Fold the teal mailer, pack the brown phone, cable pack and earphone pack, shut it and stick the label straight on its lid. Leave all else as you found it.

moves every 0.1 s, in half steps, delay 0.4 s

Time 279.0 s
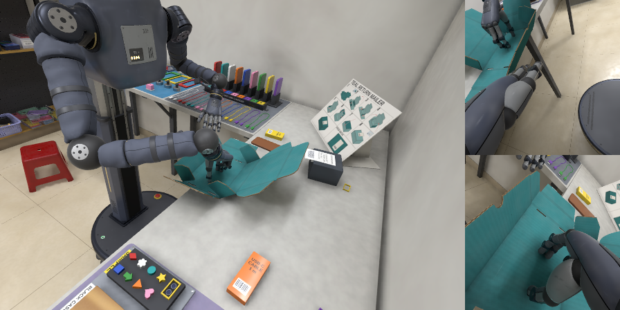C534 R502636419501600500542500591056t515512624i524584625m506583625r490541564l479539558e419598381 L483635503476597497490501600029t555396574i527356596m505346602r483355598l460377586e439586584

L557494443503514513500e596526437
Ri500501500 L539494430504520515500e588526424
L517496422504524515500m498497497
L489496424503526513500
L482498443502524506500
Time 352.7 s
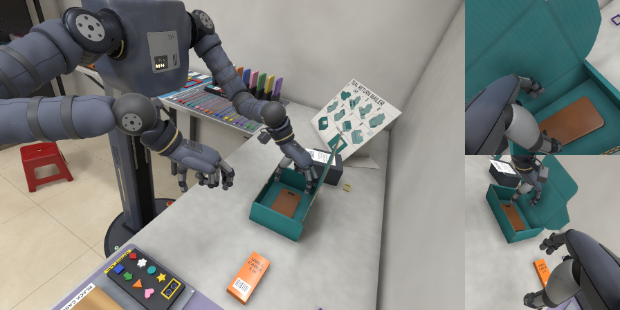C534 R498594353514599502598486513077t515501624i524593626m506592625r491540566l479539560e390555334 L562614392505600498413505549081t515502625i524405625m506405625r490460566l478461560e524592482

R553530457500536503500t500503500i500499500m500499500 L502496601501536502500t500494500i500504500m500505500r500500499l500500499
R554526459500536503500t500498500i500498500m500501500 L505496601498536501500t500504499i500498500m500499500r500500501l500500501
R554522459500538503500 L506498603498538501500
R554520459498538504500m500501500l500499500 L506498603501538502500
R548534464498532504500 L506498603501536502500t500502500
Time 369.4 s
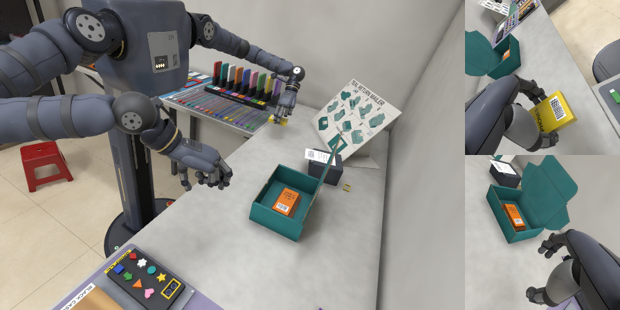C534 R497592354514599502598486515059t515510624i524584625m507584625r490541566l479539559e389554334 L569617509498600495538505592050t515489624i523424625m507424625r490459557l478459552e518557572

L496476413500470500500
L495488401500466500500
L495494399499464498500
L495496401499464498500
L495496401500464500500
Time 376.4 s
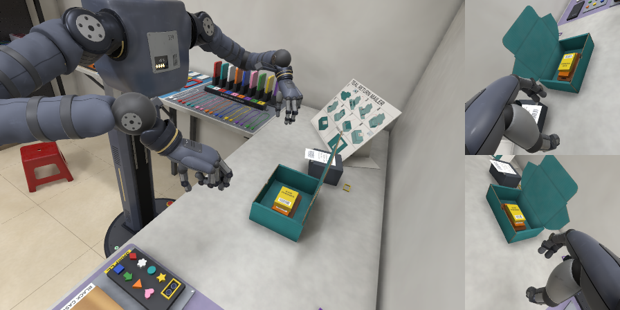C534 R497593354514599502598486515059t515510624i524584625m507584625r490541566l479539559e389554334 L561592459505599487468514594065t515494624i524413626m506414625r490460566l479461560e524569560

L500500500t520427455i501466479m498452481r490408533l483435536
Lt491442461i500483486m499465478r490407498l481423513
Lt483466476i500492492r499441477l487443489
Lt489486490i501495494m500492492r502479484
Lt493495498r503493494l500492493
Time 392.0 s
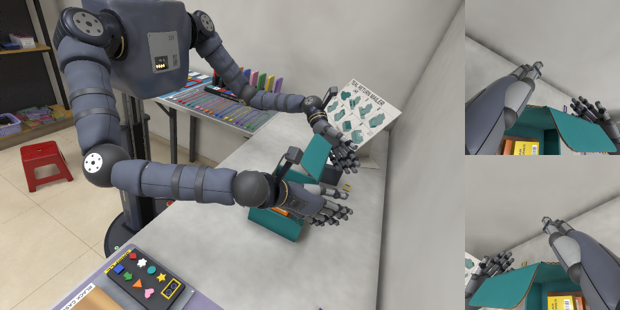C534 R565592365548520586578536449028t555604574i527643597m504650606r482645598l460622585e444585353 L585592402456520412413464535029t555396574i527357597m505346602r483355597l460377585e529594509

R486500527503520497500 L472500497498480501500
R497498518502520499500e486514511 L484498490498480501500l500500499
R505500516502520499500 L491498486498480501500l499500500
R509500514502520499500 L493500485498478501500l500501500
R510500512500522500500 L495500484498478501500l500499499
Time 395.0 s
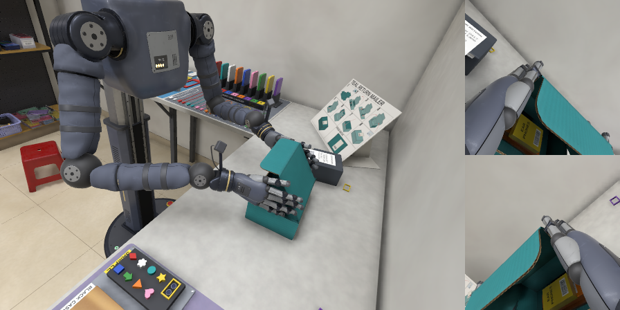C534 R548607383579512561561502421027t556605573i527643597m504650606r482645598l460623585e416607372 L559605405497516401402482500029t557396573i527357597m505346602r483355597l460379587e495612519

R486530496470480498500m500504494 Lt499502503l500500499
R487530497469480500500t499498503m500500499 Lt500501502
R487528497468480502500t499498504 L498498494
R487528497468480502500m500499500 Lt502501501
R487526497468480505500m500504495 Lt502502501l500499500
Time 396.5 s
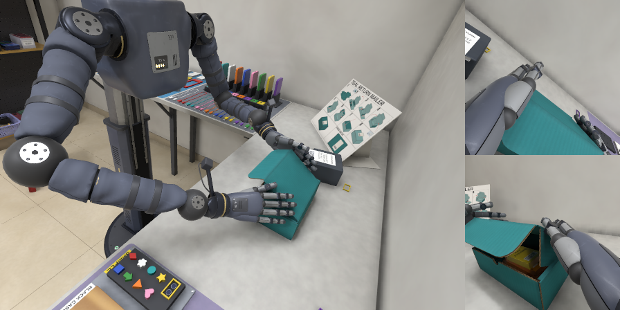C534 R537623377545561565589464472028t555603576i527643597m505648608r482645598l460623585e421575339 L557607406488524403401485508030t556397575i527357597m505346602r482354596l460376584e503608525

Rt501499501m500499500 L516470510523524487500l500499498
Rt501500501 L514472511526526487500r500500499
Rt499500501m500504494 L516476510527526486500
Rt498501500m500505493 L518484506526524484500l500499499
Rt499500500m499505492 L520498502524524485500
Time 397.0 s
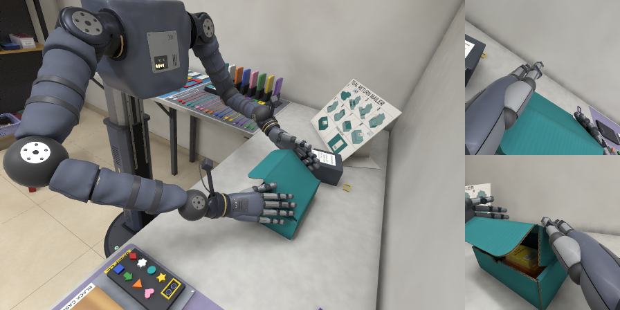C534 R537624378544561565589464472028t556603575i527643597m505650607r482645598l460623585e422574339 L558605407482532407402489515030t556397574i527357597m505346602r483356598l460378587e512602529

Rt498500500m500504495 L522512498524524485500
R500502500m500500499 L525522493524524485500
Rt498500501 L525526490526524487500
L524528488526524484500
Rt499500501m500504495 L522530490526524484500
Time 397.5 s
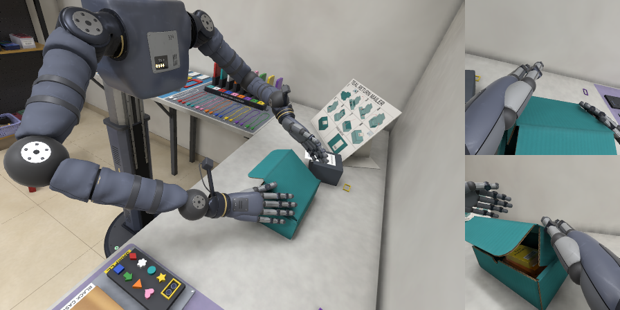C534 R537624378544561565589464473029t556604575i527643597m505651605r482645598l460623585e422574339 L562601410468556423407496536030t556397574i527357597m505346602r483356598l460377585e533583533

Rm500504494 L522530490524524485500
Rt499501500m500505493 L522530490524524485500
Rm500504495 L522532490526524484500
Rt500500501m500500499 L521530488526524484500
Rt500499501 L523530487524524485500
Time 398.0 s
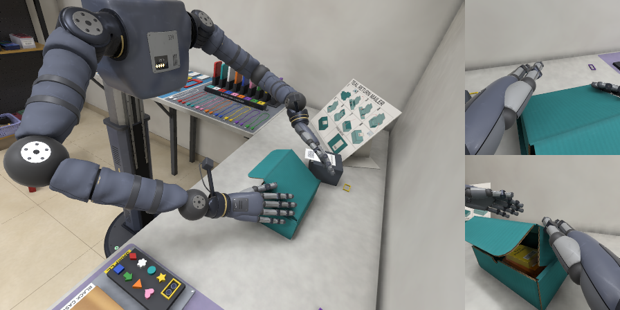C534 R537624378544562565589464473028t555604575i527643597m505650607r482645598l460623585e422574339 L569609408462577448417498556030t556397574i527357597m505346602r483356597l460377585e542574524

Rt501499501 L520534484524524485500
Rt499500501m500503496 L511538473524522485500
Rt500499500 L500540462520518486500
Rt500499500m499504495 L487534452511512491500
Rt499500500m499504495 L477528449e491502448
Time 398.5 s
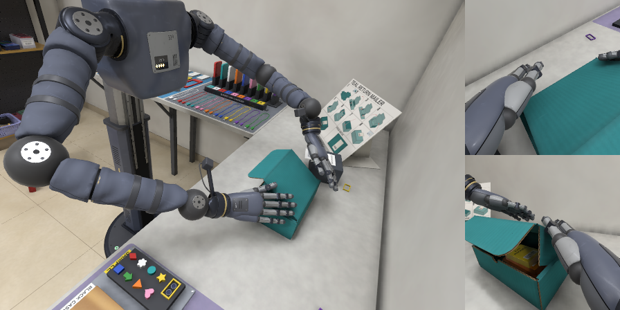C534 R536624378544562565589465473028t556604574i527643597m505650606r482645598l460623585e422574339 L575618406465591477432493573030t556397574i527357597m505346602r483356597l460377585e546570510

Rt499500501m499504494 L473528457
R498496501m500504494 L474528467
R487476487496502501500t499500501 L476528486
R476458473490504500500t499500501m500503496 L481524502
R464460475480508501500t501500500m500503496 L489512506t499499500
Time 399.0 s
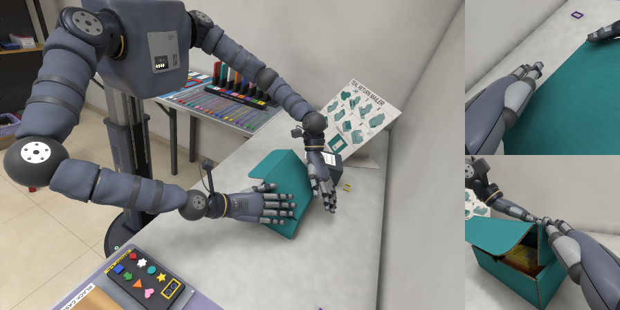C534 R536624378544562565589465473028t555604574i527643597m504651605r482645598l460623585e422574339 L574629396471596495442487581030t556397574i527357597m505346602r483356597l460377585e545569492

R458472483471512503500
R456482487466514502500 Lt499500500
R457486491466512502500m500503497
R453484497465508505500m500502498 Lt500500501
R449482500465504508500m500502497e472450484 Lt499500501
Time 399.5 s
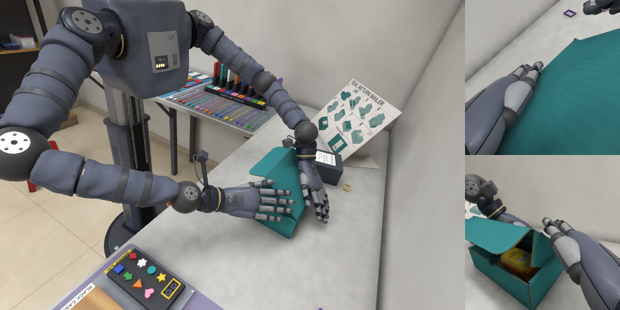C534 R532617373546567558589463473029t554604575i527643597m504652604r482645598l460623585e416568335 L569634392472596494442488581029t556396574i527357597m505346602r483356597l460377585e543572489

R444480507468496511500m500501498 L495508504t499500501
R439478514469488515500 Lt499500501
R438480519473482517500m500501498
R442480524474478519500m500502497
R446478531475478520500 Lt500500501
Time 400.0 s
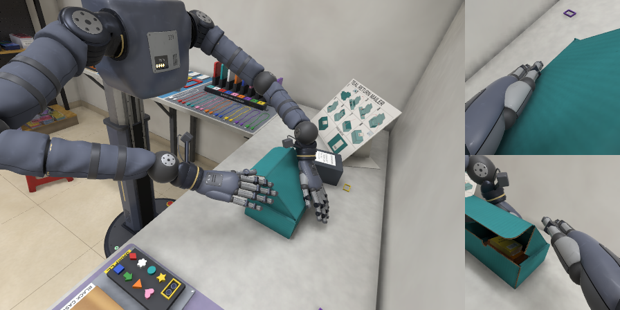C534 R518613370547584528588458477030t555604575i527643597m504654602r482645598l460623585e404559332 L569634392471596494442488581029t556396574i527357597m505346602r483356597l460377585e543572489

R454478542481482521500m500503497
R486486565491492518500 Lt500501501
R522494585500502513500m500503496 Lt496499501
R547500590506510508500m500502497e622536501
R559502589512514506500m500500499e629538513 Lt495498501
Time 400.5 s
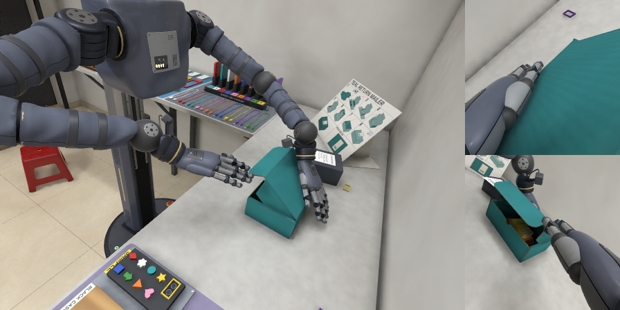C534 R501607376529595510595470502028t555604575i527643597m504651605r482645598l460623585e398544330 L568634392472596494442488581029t556396574i527357597m505346602r483356597l460377585e543572489

R562502586515516503500m500499501e623542524 Lt498500501
R557504580514514501500e607544534 Lt498500501
R535502549507508499500e564528525 Lt497499501
R510500515503504500500 Lt500501500
Lt501501500
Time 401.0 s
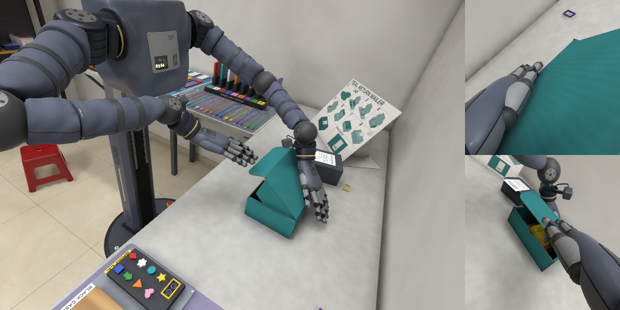C534 R506606397519598511598481499030t555604575i527643597m504654601r482645598l460623585e423550330 L568634392472596494442488581029t555396574i527357597m505346602r483356597l460377585e543572490

Lt495499500
Lt498500501
Lt498500501
R503500500 Lt502501500
R503502500 Lt503501500
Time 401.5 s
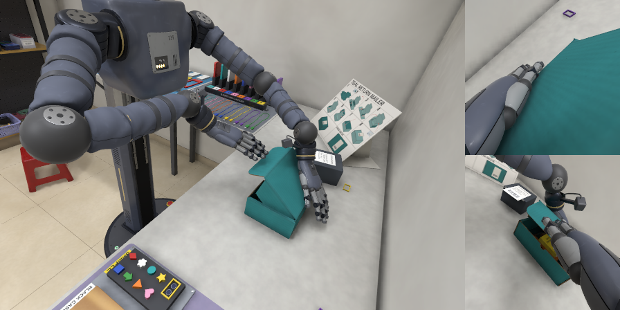C534 R514606408519597516598483490029t555604575i527643597m504653602r482645598l460623585e438556334 L568634392472596494442488581030t557397574i527357597m505346602r483356597l460377585e543572489

Lt502501500
Lt502501500
Lt502501500
Lt503501500
R497510503 L493504503t504501500
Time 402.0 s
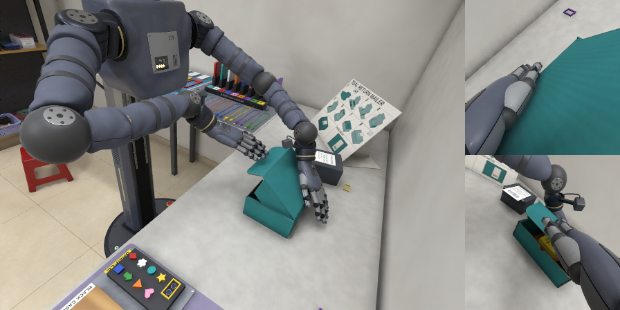C534 R515606408519597516598482491029t555604575i527643597m504653602r482645598l460623585e438556335 L569634392472596494442488580029t554396575i527357597m505346602r483356597l460377585e543572490

R493526508499502498500 L485504507502502499500
R495536507 L484504508502504499500t500500501
R504536499500502500500 Lt497499500
R514532491r500500499
R517530489r499500500
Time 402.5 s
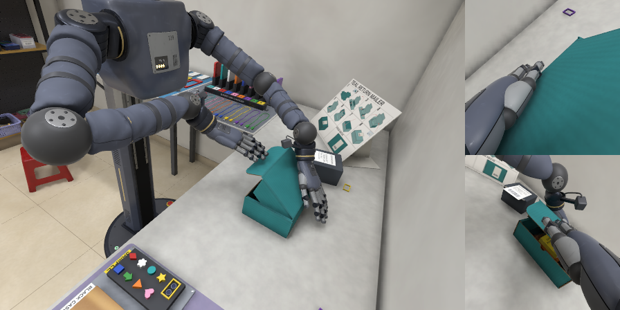C534 R514608409519597516598482490029t555604575i527643597m504653602r482645598l460623585e438557335 L568634392472596494442488581030t558397574i527357597m505346602r483356597l460377585e543573490

R518528488r499499501 Lt499500500
R521526488r498498502
R521524488r498497503e510496502 L500506503499500498500t499500501
R520524486r496498502 L501506502496500495500t498500501
R514522489r495499501 L503510500494500489500t499500501
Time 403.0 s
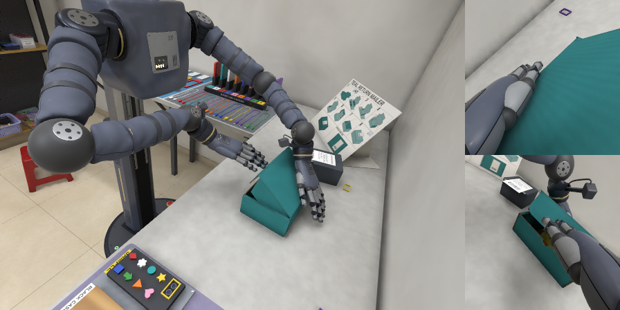C534 R516617408521597515598481489029t555604575i527643597m504653602r484647595l460623585e437563337 L566634393472596495443488581029t555396574i527357597m505346602r483356597l460377585e543573491

R505520496r495499501 L506514501491500482500t500500501
R497518503 L507516499487500477500t502501500
R494520502r496501499 L507518499487500477500
R494520502m500501498 L509520498485500476500
R493518503r497503497 L507520497483500473500t500500501
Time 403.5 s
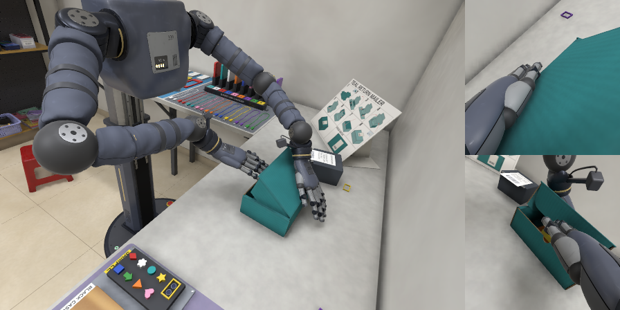C534 R520623406520597515598481490029t555604575i527643597m505653602r484643599l460623585e438564337 L567635392477597491442494582029t554396574i527357597m505346602r483356597l460377585e543573493

R476508499m500502498r498504496 L507522497482500471500
R444490489m500501499r499505495 L511522494480500470500t499500500
R434476466m499501499e432472470 L513522494480500470500t499500500
R446472440r499505494e423452465 L513522494482500471500
R457472424r501502497e415442468 L506520498486498473500t501500500
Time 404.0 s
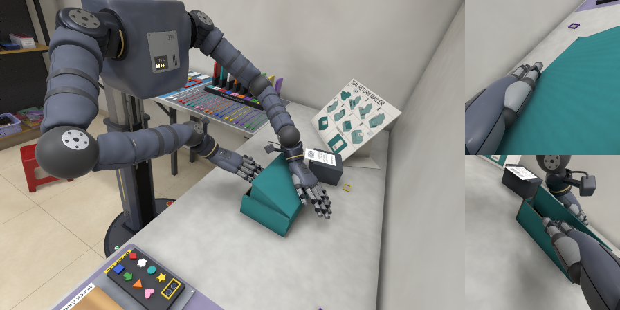C534 R517628407519597515598482490029t555604575i527643597m505652603r481641601l460623585e437568339 L570637390500597477444519581029t556396575i527357597m505346602r483356597l460377585e540579498

R460474419r502501499 L494520505490498478500
R463472417m501500501r502499501 L489520509493500485500t501501501
R463472419r501498503 Lt503502501
R471478439r501498502 L492506512
R487490472m500501499 L486484514502498499500t505502501e502498522
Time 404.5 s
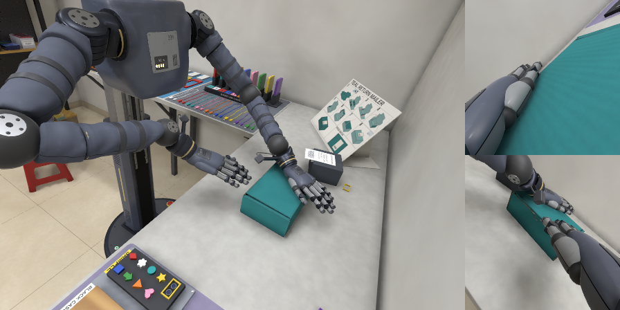C534 R502622394520597515598482489030t555604575i527643597m504654601r481647595l460623585e419559332 L574638388523589460452546575028t554395574i527357597m505346602r483356597l460377585e531591501

L483462514502498499500
Rm500501498r500499500 L484446513500500500500
Rr500499500 L486458511501500502500t499499500
Rr500503496 L491480505
Rm500501498 Lt500500499
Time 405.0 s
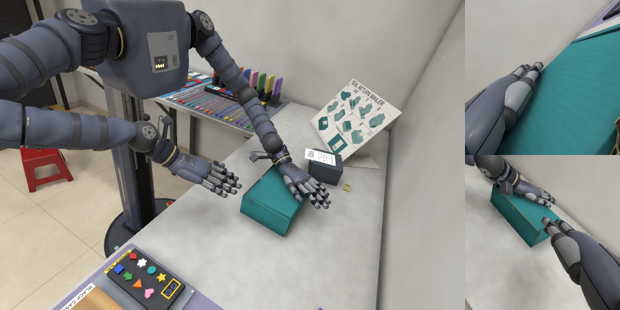C534 R495616379520597516598482489030t555604575i527643597m505654601r483643600l460623585e399547330 L571635390526588460453548574030t556397575i527357597m505346602r483356597l460377585e528594505

Rm500501498r499505494
Rm500502497 Lt500500499
L500478513t499500500
Rm500503496 L501442536
L498422558496502498500
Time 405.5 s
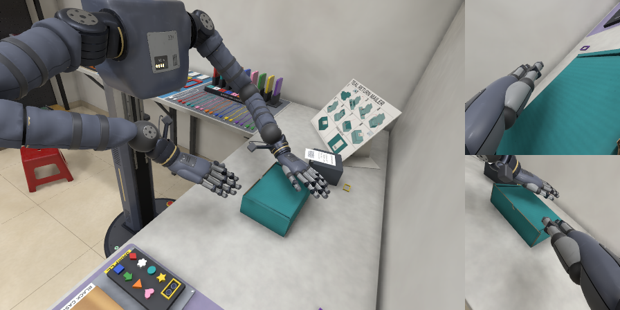C534 R495616379520597515598482489029t555604575i527643597m505652605r483641602l460623585e399547330 L568628392525588460453547575029t556396574i527357597m505346602r483356597l460377585e531591509

L493426570492502496500
L487438580487502493500
L482448586481502490500
L482454592479504486500
L480458593479504486500e449486606
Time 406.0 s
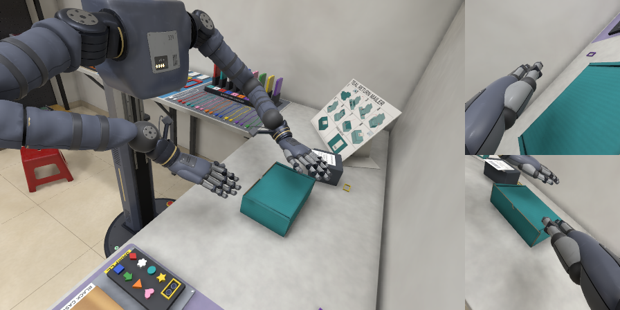C534 R495617379520597515598482489028t555604575i527643597m505651606r482642601l460623585e399547330 L568615401526587458454549574029t555396574i527357597m505346602r483356597l460377585e534587517

L480460593479504486500e439488599
L482460592476504486500e422496591
L482460592476502486500
L480460593476502486500
L487470573483502488500
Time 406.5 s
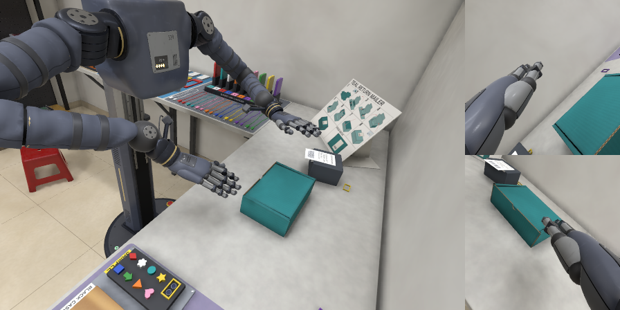C534 R495616379520597515598482489028t555604575i527643597m505651606r482642601l460623585e399547330 L564601425534574442462567564029t555396574i527357597m505346602r483356597l460377585e525584545

L495490535
hold
L504502499
L503502500
Lt503501501i499501502m500501501
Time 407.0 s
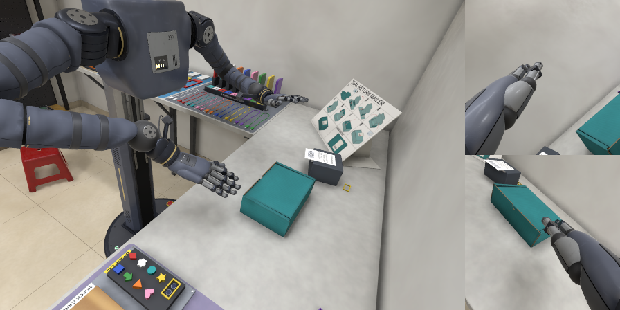C534 R495616379520597515598482489028t555604575i527643597m505651606r482642601l460623585e399547330 L559590447540557428473582551029t555396574i527357597m505346602r483356597l460377585e501585565

Lt519519511i499509510m500507506r500508508l500502502
Lt521547530i498521519m501518515r502549523l502518514
Lt500575543i498530522m501534520r505591504l511561515
Lt457590539i498528517m502534516r507590464l518579485
Lt445571522m501525509r506552451l514559462
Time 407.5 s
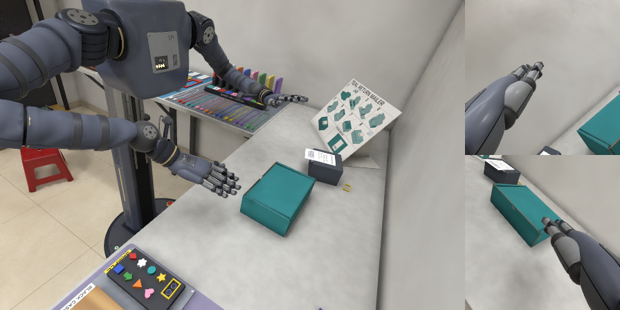C534 R495616379520597515598482489028t555604575i527643597m505651606r482642601l460623585e399547330 L560590447540558429472582551030t558397575i527357598m505347602r483356598l460377585e500585566

Lm500514503r502514467l511522461
Lt482519497l505502483
Lt489508498r500500494l502500495
Lr500500495l501500498
R510500484497492503500 L503502500500494500500t495489501i500513502m500509500
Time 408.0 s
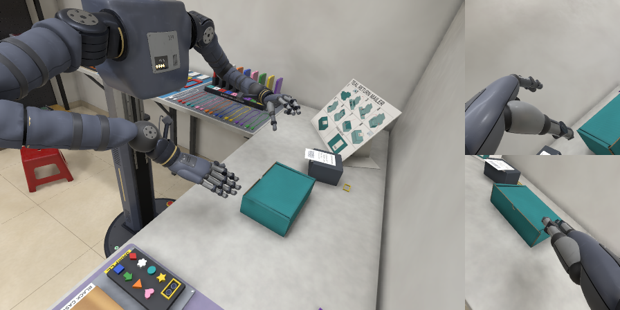C534 R495616379520597515598482489028t555604575i527643597m505651606r482642601l460623585e399547330 L560590447540558429472582551094t531501626i524393624m506389625r490459575l477460570e500585566

R529496456491478505500 L510508502499480498500t499487501i500517501m500512499
R542490440489468506500e535450489 L514514501499470498500t500486501i500514501m500511500
R545488438489468506500 L514514501499468498500i500511500m500511500
R542488440491470505500 L514512504499470498500i500512500m500512500
R534490449491474505500 L514512504499474498500t500498498i500511500m500512500
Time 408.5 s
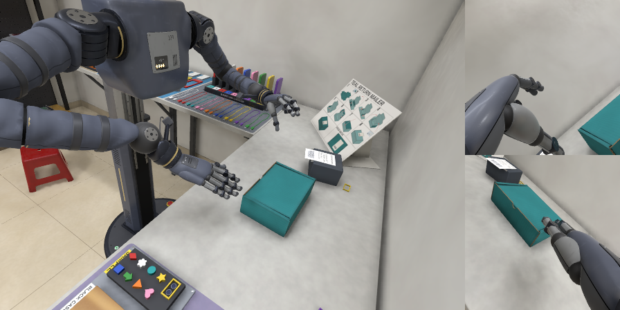C534 R496617376517597514598483494028t555604575i527643597m505651606r482642601l460623585e400546330 L561591447543557430471582549092t515508624i524402625m506398626r490460566l479461560e500586565

R531490452491478505500e538460500 L513512503499476498500t500491500i500512500m500512500
R531492452491478505500e526492500 L511512501499476498500t500489500i500511500m500512500
R536494445491474505500e523522500 L513516500499474498500t500489500i500506500m500512500
R536496443491468502500 L516520500499470498500t500490500i500504500m500505500
R527502447498466494500 L520524502499466498500t500490500i500502500m500505500
